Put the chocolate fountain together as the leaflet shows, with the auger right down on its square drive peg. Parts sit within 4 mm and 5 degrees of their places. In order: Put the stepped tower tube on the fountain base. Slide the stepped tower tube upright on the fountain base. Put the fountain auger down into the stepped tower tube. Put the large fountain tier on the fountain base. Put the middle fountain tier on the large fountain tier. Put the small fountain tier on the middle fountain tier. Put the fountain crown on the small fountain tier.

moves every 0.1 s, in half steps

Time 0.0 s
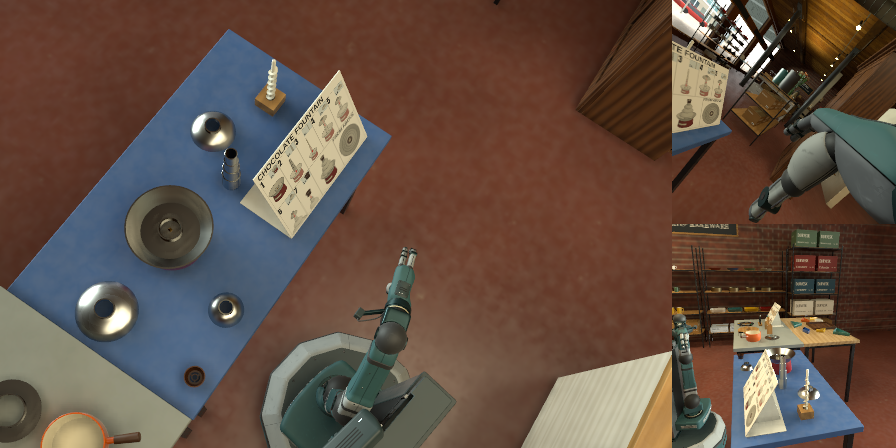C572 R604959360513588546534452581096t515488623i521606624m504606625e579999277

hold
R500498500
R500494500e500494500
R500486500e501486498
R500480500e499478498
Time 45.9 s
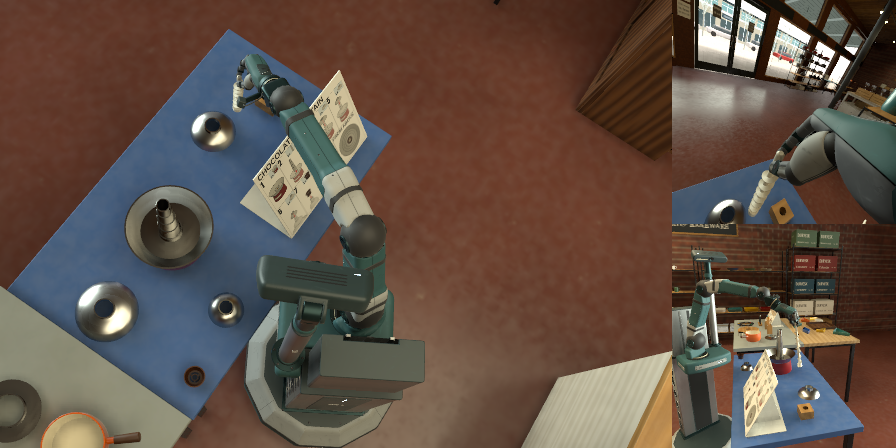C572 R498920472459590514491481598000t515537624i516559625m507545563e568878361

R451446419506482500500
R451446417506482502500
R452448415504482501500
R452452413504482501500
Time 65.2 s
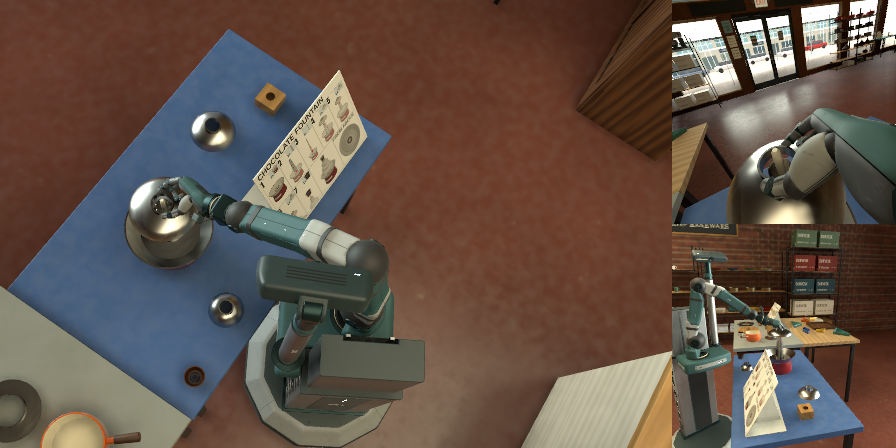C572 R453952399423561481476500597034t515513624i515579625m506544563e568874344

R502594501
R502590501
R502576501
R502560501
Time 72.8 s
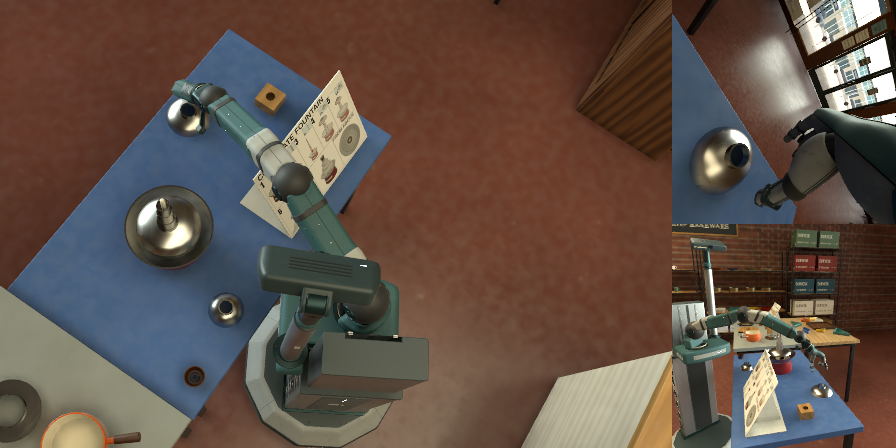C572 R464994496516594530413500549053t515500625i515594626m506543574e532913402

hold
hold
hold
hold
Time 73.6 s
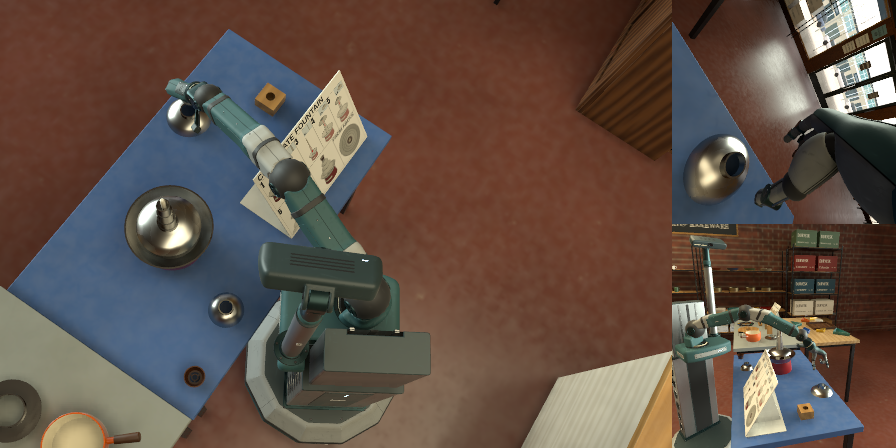C572 R457993496515594531411499545053t515500625i515594626m506543574e530912404

R499504504 B545502550
R498502499 B547502552
B541502545
B528501531
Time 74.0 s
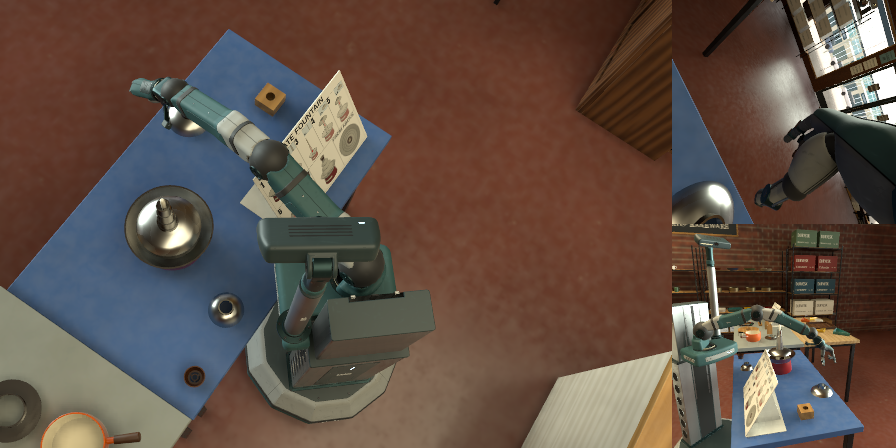C572 R433993495510594532405500531053t515500625i515594626m506543574e518912415

B512500512
R504496501
hold
hold
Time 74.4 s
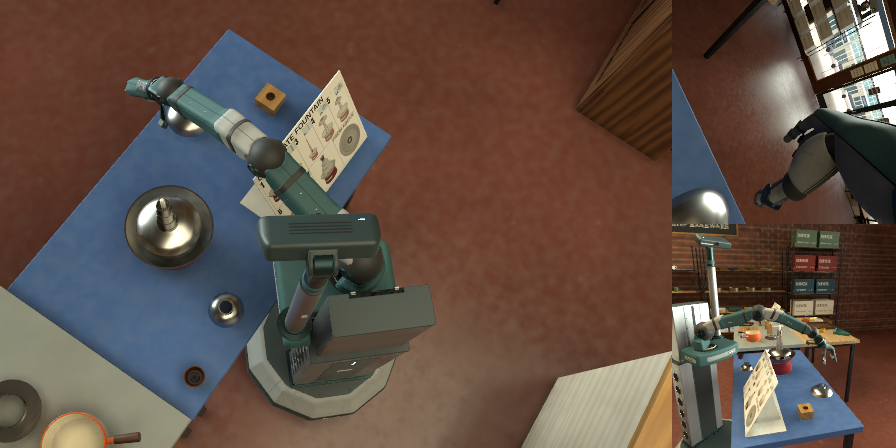C572 R432993495510594533405500531053t515500625i515594626m506543574e516912417

hold
hold
R502500499499502502500
R510506501495512509500
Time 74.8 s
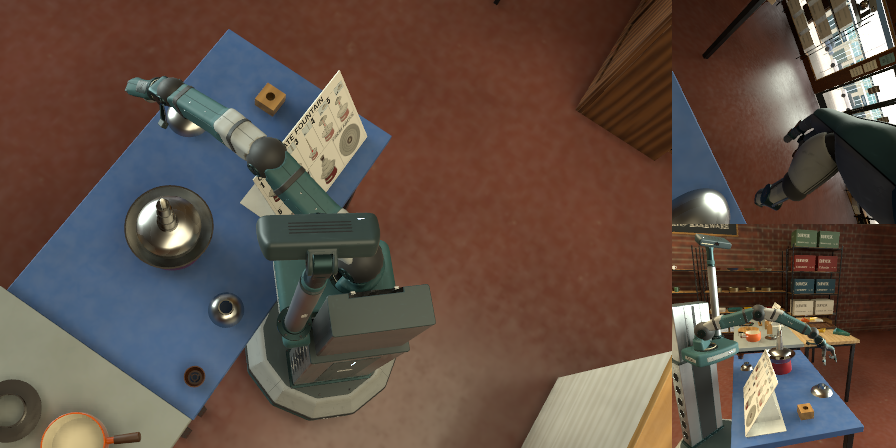C572 R432993495509594532406498533053t515500625i515594626m506543574e516912417

R520512504489522516500
R524514505488526519500
R522514504488528519500
R522514502486528519500
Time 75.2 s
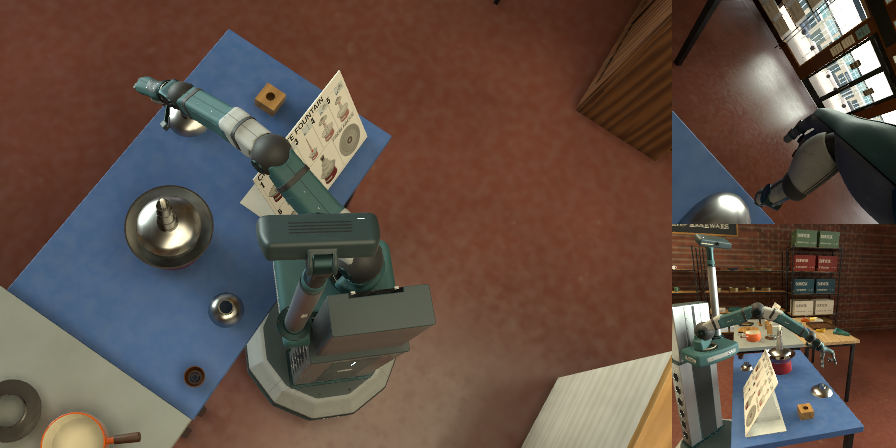C572 R436997496501598522415490551053t515500625i515594626m506543574e519908418

R524514503488528519500
R526516503488528521500
R524516505488526521500
R524516505488526519500
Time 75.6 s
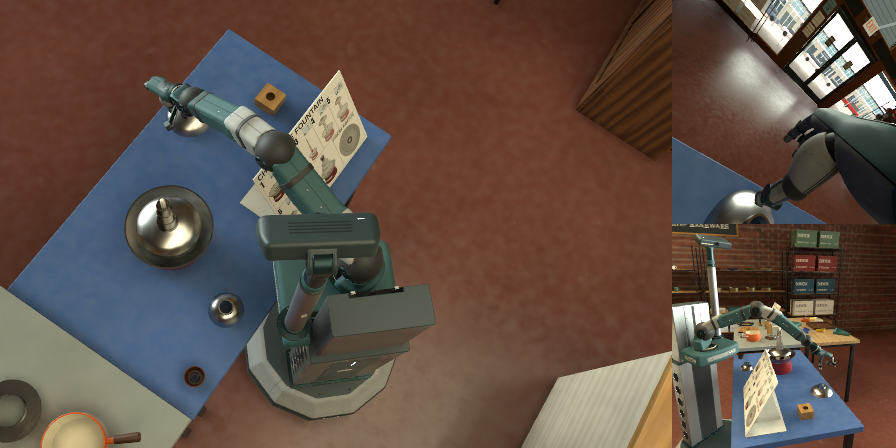C572 R441999496489599514430483569053t515500625i515594626m506543574e521905419

R526516503486526521500
R526516503486526521500
R524516505488526521500
R524516505488526521500
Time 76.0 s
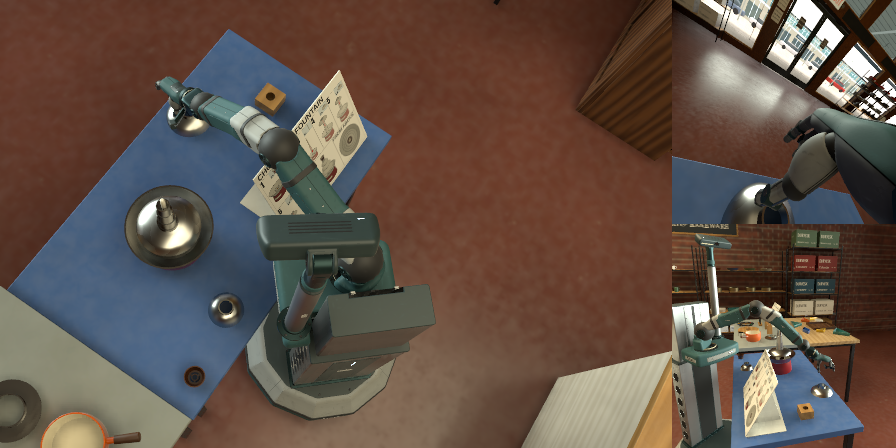C572 R446999497475597507448481583053t515500625i515594626m506543574e523904420

R526516503486526521500
R526516503486526521500
R526516505488524521500
R526516505488524521500
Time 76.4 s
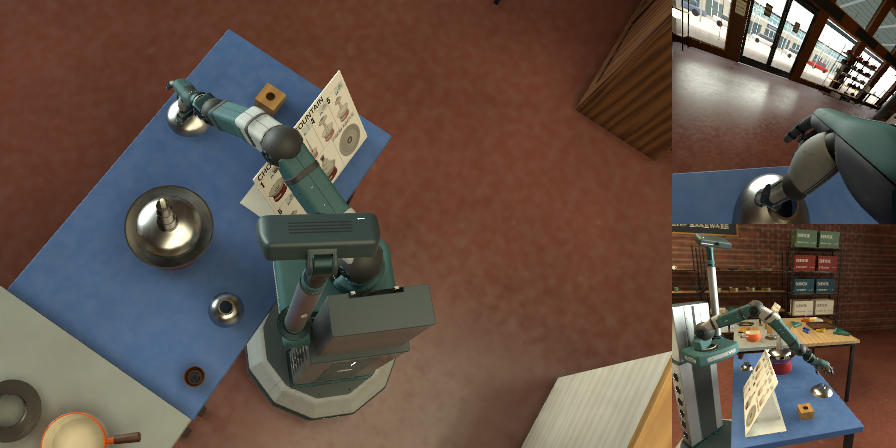C572 R450999497463593504466482592053t515500625i515594626m506543574e525904421

R526516503485526523500
R526516503485526523500
R524516503486524521500
R524516505486524521500
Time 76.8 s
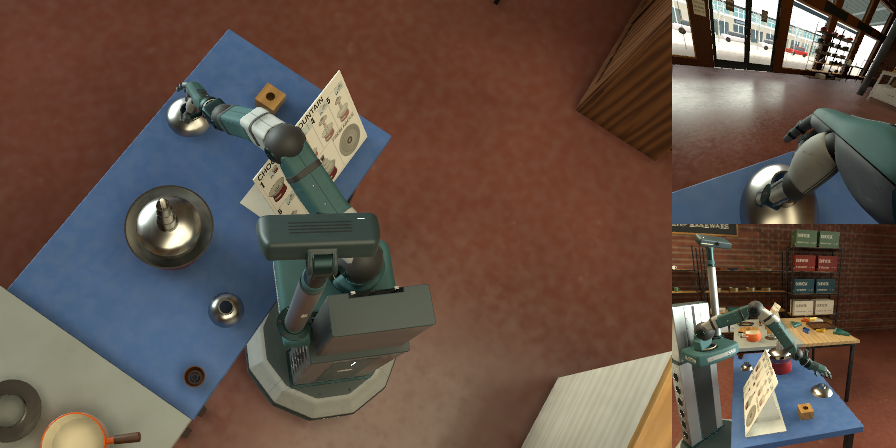C572 R455999498448585502486489598053t515500625i515594626m506543574e527904423

R526518505487524523500
R526518503487524523500
R524516503488522521500
R514508502492514512500
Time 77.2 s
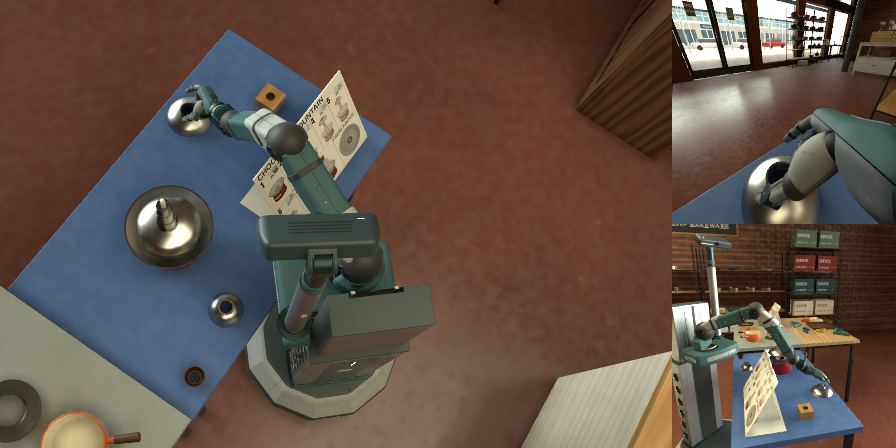C572 R460999499434575505506499600053t515500625i515594626m506543574e528906425

R506504502
hold
R502500501500500500500
R500502500t500504500i500497500
R502518501
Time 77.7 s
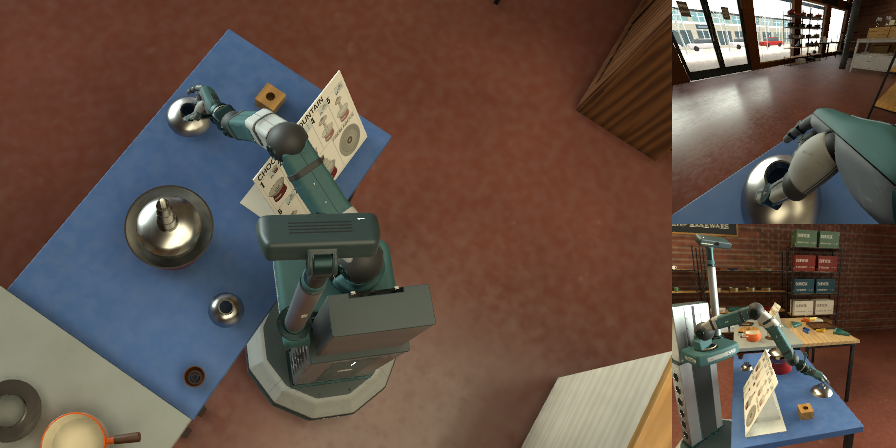C572 R460999499433574505507500600051t515502625i515592626m506543574e528907425

R503536503t500504500i500497500
R503544503t500504500i500497500
R503542503t500504500i500497500
R503524503t500504500i500497500
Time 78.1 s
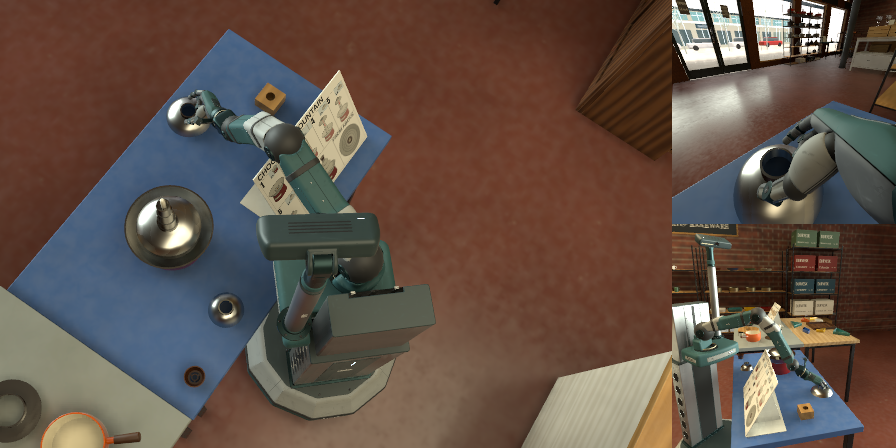C572 R461999499434575505507500600044t515507625i515588626m506543574e527913427

R502508501t500504500i500497500
Ri500497500
R502500501500500500500t500503500i500497500
Rt500503500i500497500
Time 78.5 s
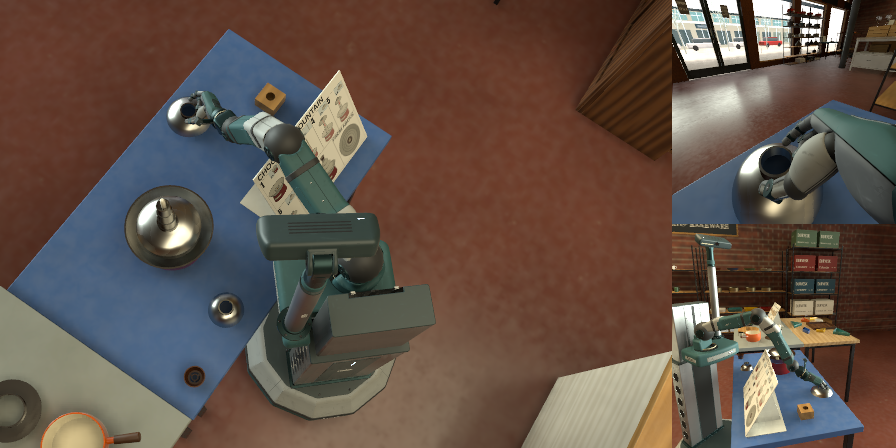C572 R461999500434575505508500600039t515510625i515585626m506543574e527914428

Rt500503500i500497500
Rt500503500i500496500
Rt500503500i500496500
Rt500503500i500496500
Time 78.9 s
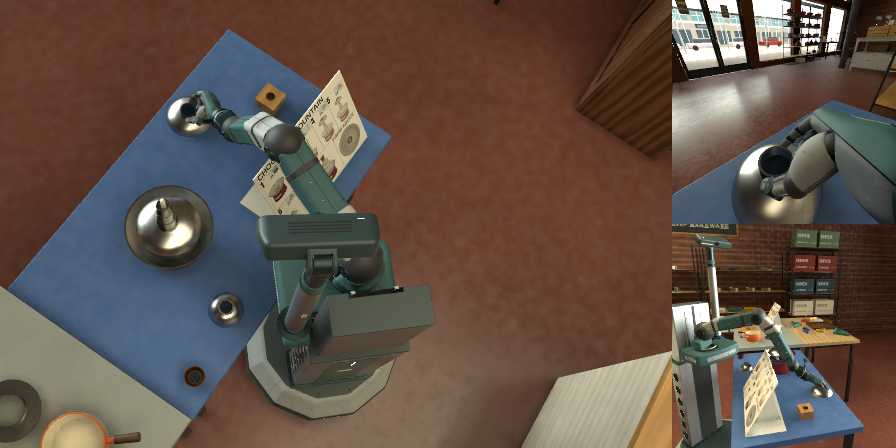C572 R461999500434575505508500600033t515514625i515580626m506543574e527914428

Rt500503500i500495500
Rt500504500i500495500
Rt500504500i500494500
Rt500502499i500496499
Rt501507499i501492499m500500498
R500498500t501513498i501488498m500500497
R500486500t501514498i501488498m500500497
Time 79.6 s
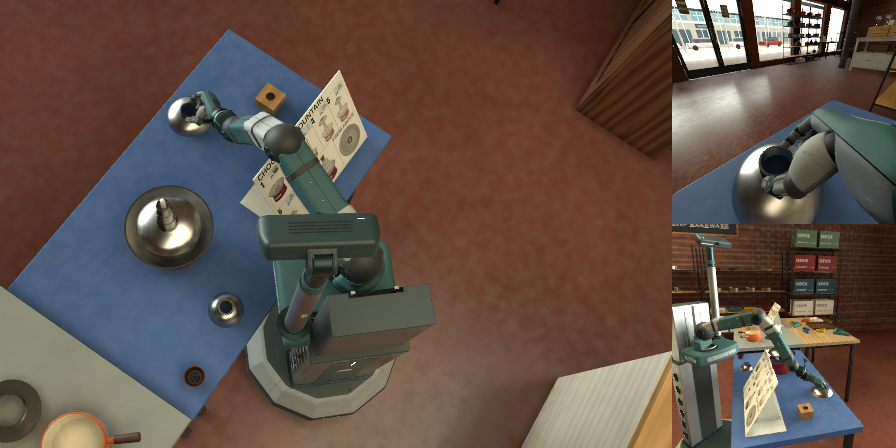C572 R461999500434575505508500600029t515516624i515576626m506543573e527914428

R499472498t501515498i501486498m500500497
R497454482500498500500m500500497
R497440466500496500500m500500497
R493424452500494500500m500500497
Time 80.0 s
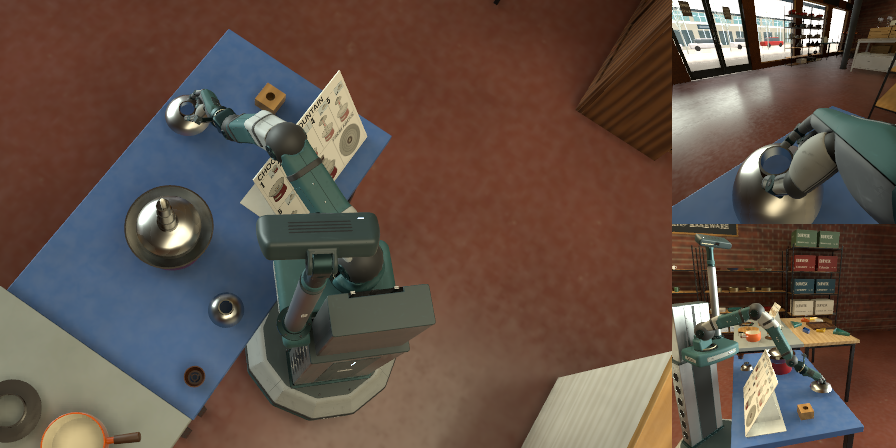C572 R460999496433574504506500600028t515516624i515576626m506544569e528905424

R490416441500494500500
R490414435500492500500i502486497m500500497
R490414433498492499500
R489414432498492499500m500500497
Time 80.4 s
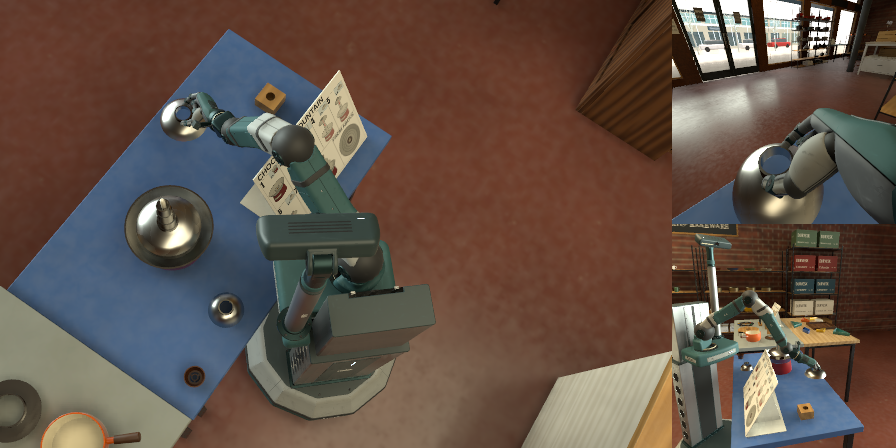C572 R459996483433574501501500600028t515516624i515575625m506544566e531888414

R489414430500490500500
R489414430500490500500
R491414431498490499500m500501499
R491414431498490499500
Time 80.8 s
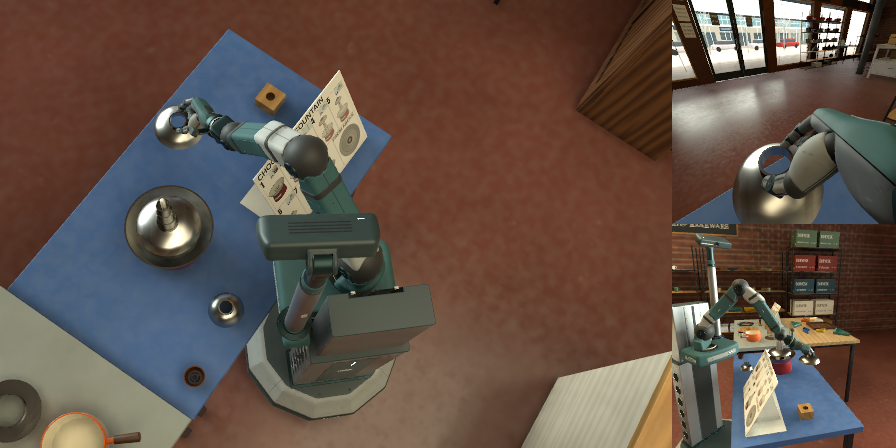C572 R458979470433574497495500600028t515516624i515575625m506544564e537873401

R494414429500490500500
R494414429500490500500
R495414430498490499500
R496416428498488499500
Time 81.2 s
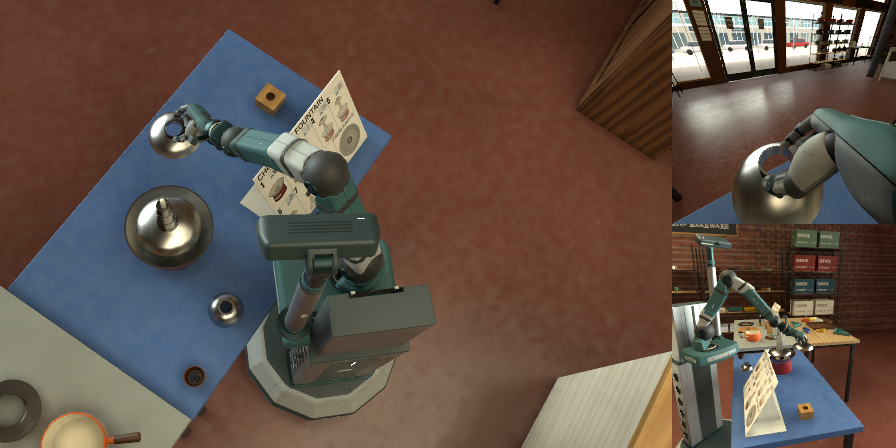C572 R457958454433574492487500599029t515516624i515575625m506545563e547862387

R495416426500488500500
R495416426500488500500
R493418423500486500500
R492422421498486499500
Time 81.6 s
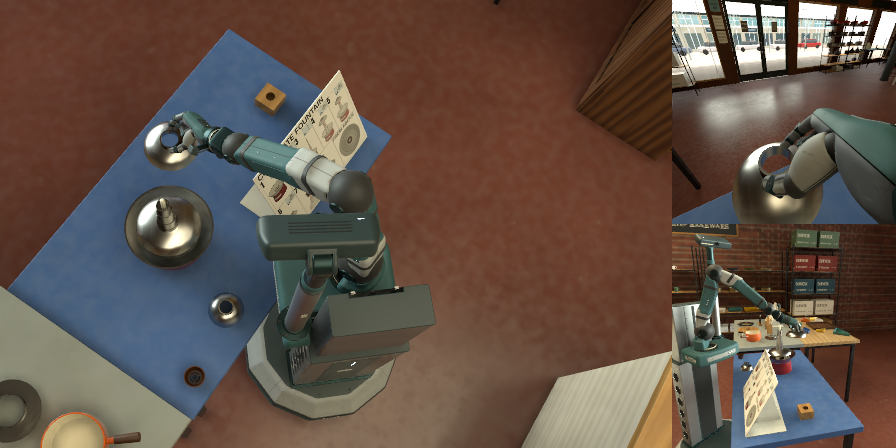C572 R457941438434574486479499598029t515516624i515575625m506545563e559856375

R491426418498486499500
R490434412500484500500
R491448404500480500500
R488474397500480500500
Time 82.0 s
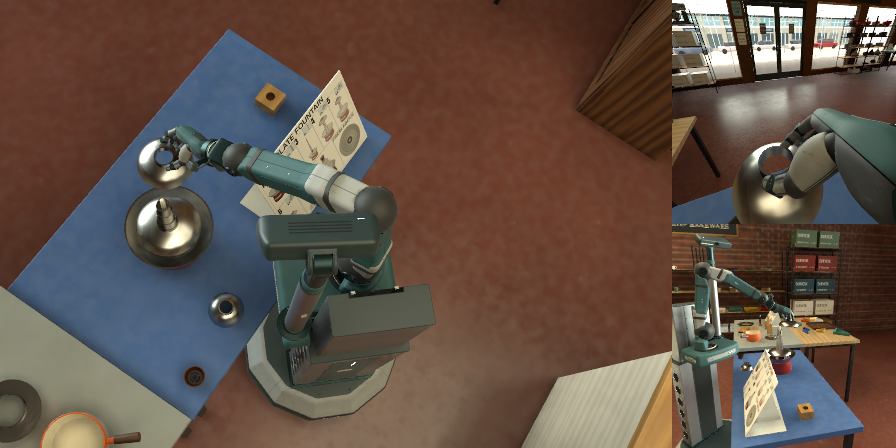C572 R455927420437574478467499594029t515516624i515575625m506545563e570854366

R489498395498478499500
R489512409498482499500
R493516431498486499500
R495510461500492500500
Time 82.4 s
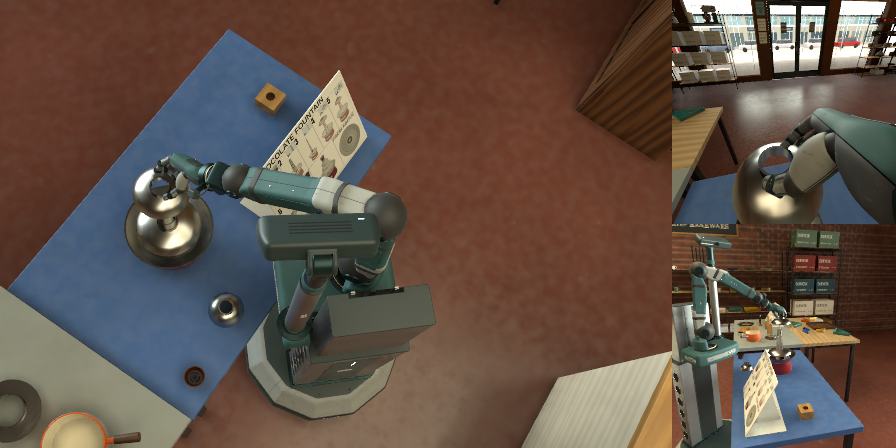C572 R454928402440574470456500590029t515516624i515575625m506545563e574853363

R496502484500496500500
R498500493
hold
hold
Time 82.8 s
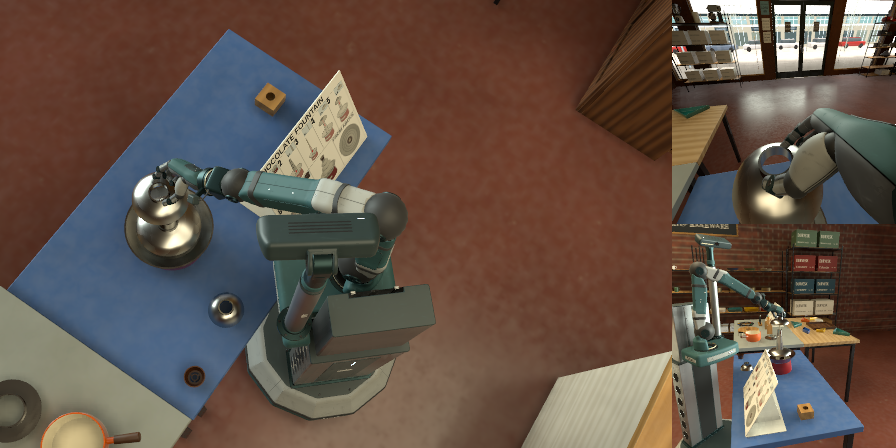C572 R454929400441574469454500589029t515516624i515575625m506545563e574853363

hold
R500528500
R501558498
R501584498
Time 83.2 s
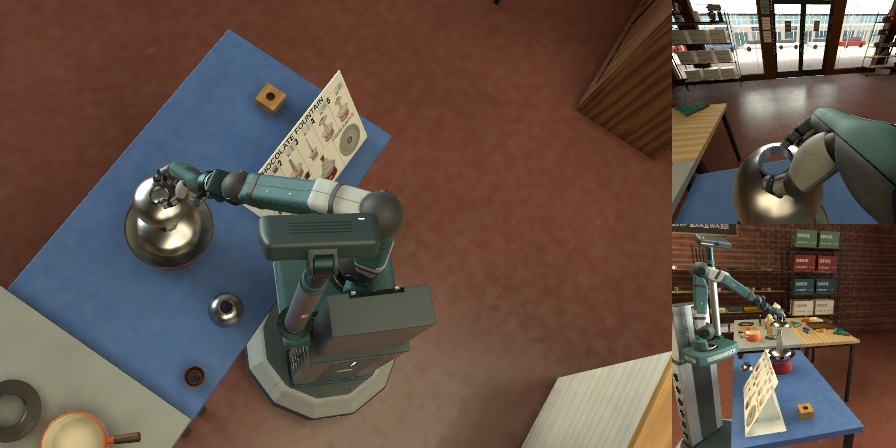C572 R454935400441574469454500589029t515516624i515575625m506545563e571854364

R500596500
R500596500
R500590500
R502570501
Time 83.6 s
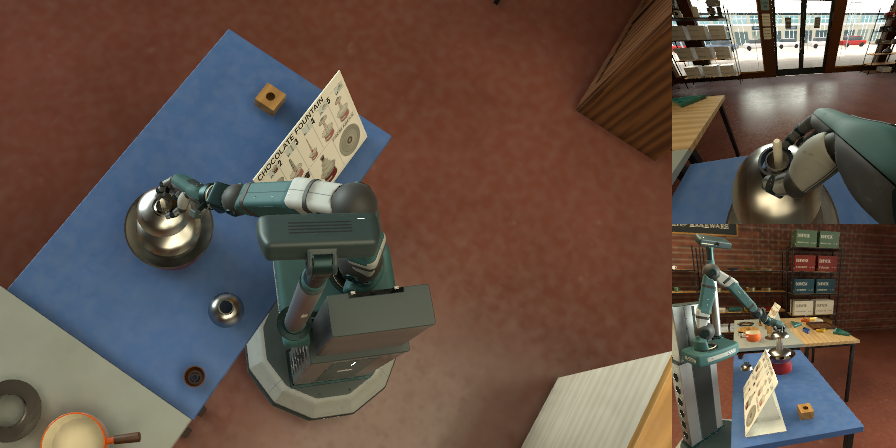C572 R453956399441574469454500589029t515516624i515575625m506545563e558856369

R502552501
R502550501
R502556501
R500550500
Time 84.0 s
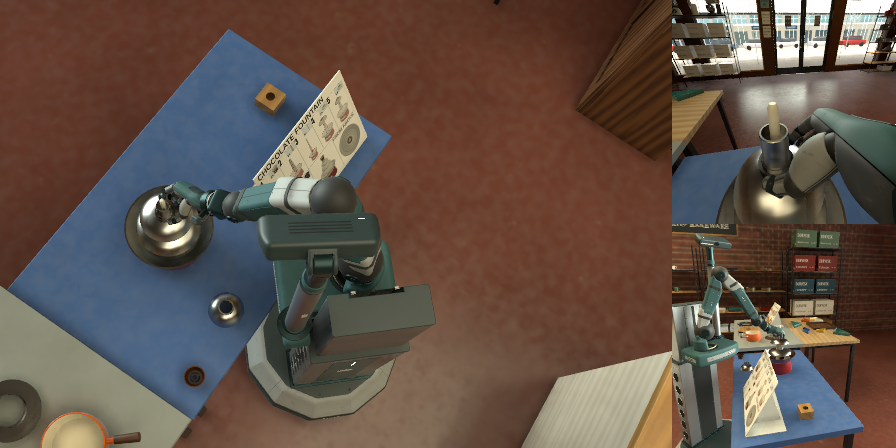C572 R454968400441574469454500589029t514516624i515575625m506545563e548859373

R500536500
R500518500
hold
hold
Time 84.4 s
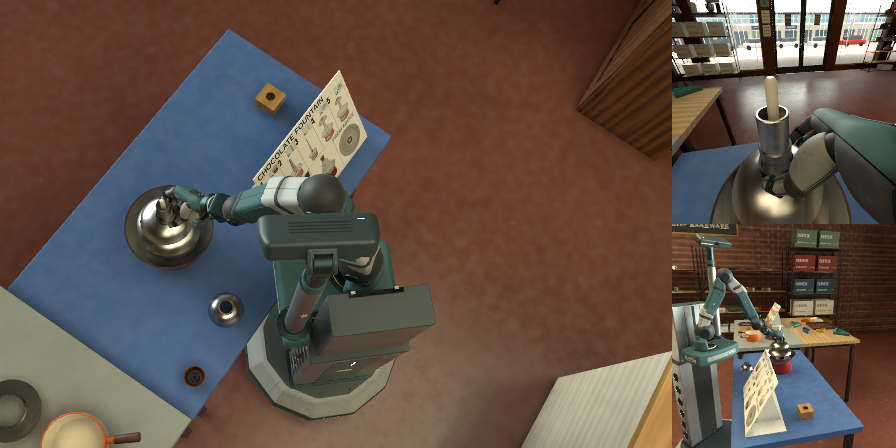C572 R454973400441574469454500589029t515516624i515575625m506545563e543861375

R500502500t502511499i501490499
Rt500504500i500497500
Rt500499500i500501500
R500502500t500497500i500503500
Rt500495500i500504500
Rt500486500i500514500m500499505
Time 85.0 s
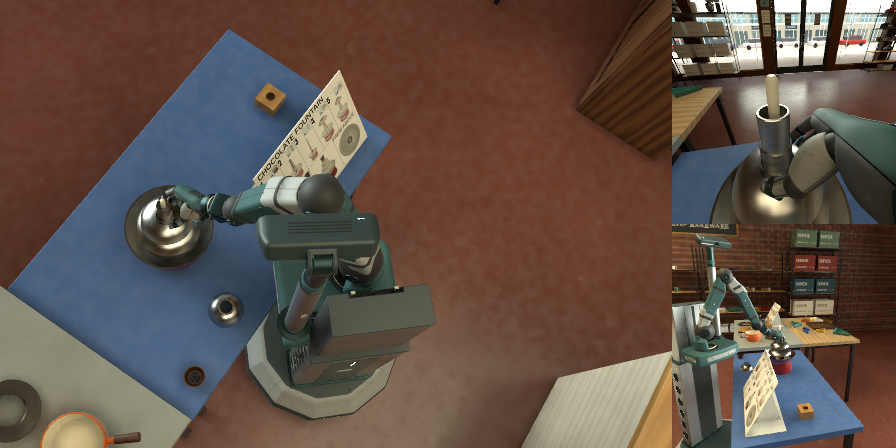C572 R454973399441574469454500589035t515512625i515580626m506544563e543861375

Rt500489500i500512500m500500506
Rt500493500m500500506
R504498501t500499500m500500506
R518494509500504500500m500499505
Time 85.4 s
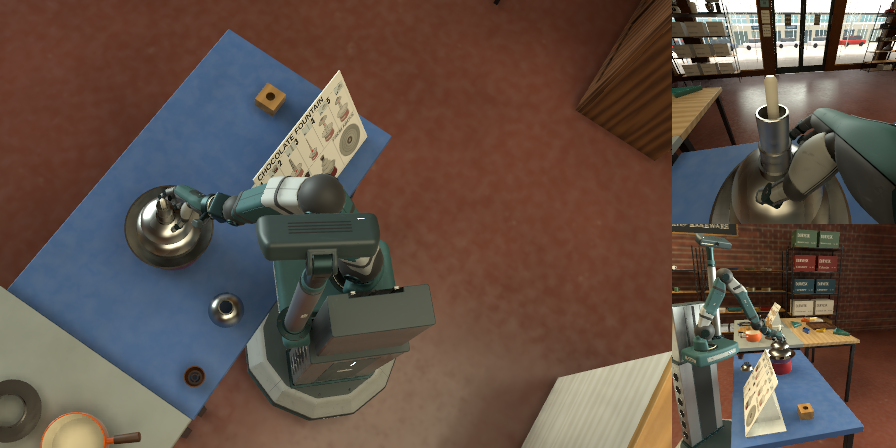C572 R454973400441574469454500589049t515503625i515591626m506544572e543861375

R534488518500506500500
R554482528501510498500m500500502
R566476538501512496500
R564470544503510488500
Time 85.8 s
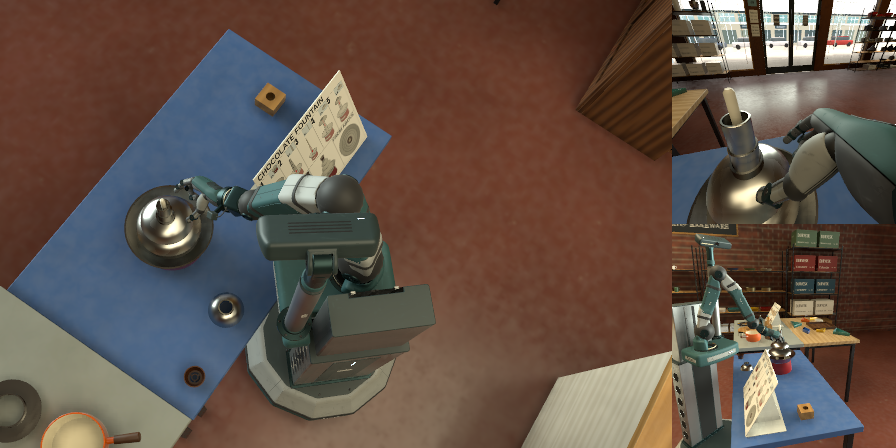C572 R466968407440576474461500592049t515503625i515591626m506543574e552857374

R556466550506506481500
R543468546508502481500
R529474538508500486500
R514486523
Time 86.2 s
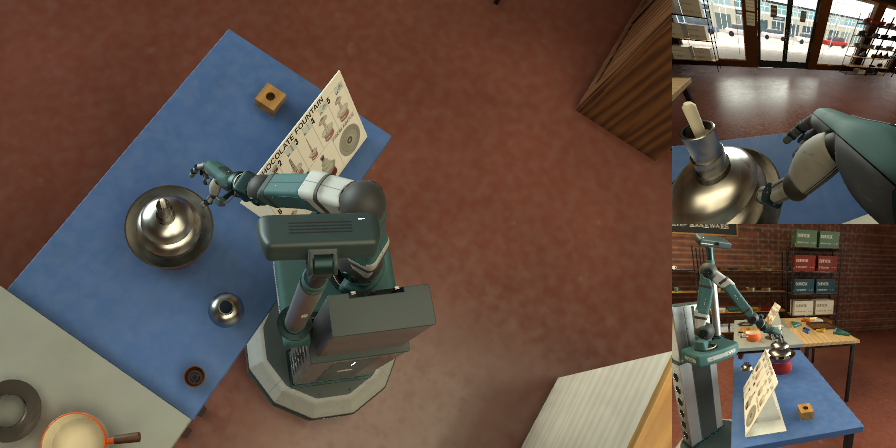C572 R474963415449583479463500593049t515503625i515591626m506543574e564855370

R505496510501500496500
hold
hold
hold
hold
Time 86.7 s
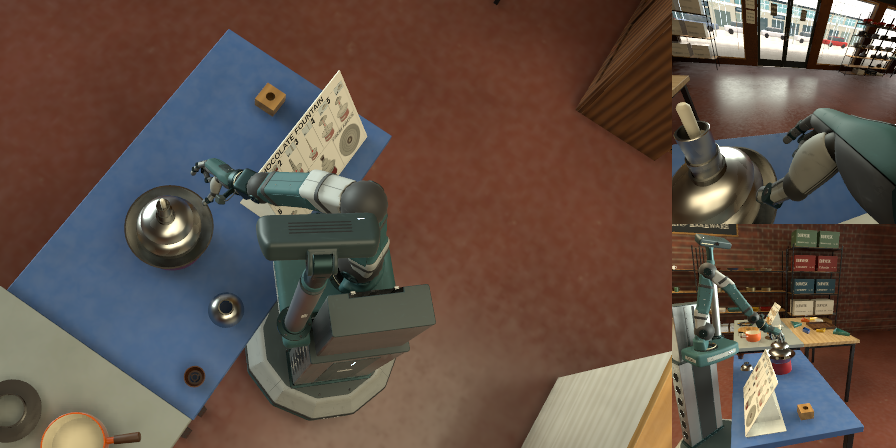C572 R475963416450584479463500593049t515503625i515591626m506543574e564854370

B498500500
B490500500
B479500500
B469500498
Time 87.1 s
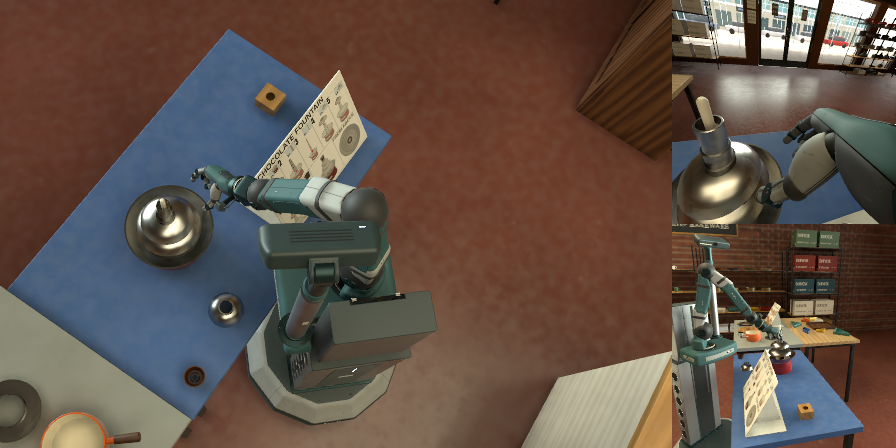C572 R475963409450584479462501593049t515503625i515591626m506543574e565854365

B459500497
B451500498
R501498498 B444500498
B439500499
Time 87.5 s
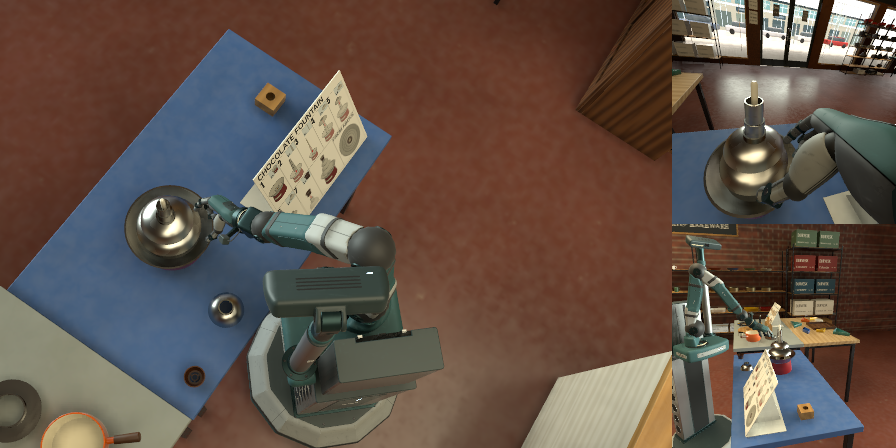C572 R478963387450584479462501593049t515503625i515591626m506543574e568854345

B435500499
B433500500
B433500500
B436500500
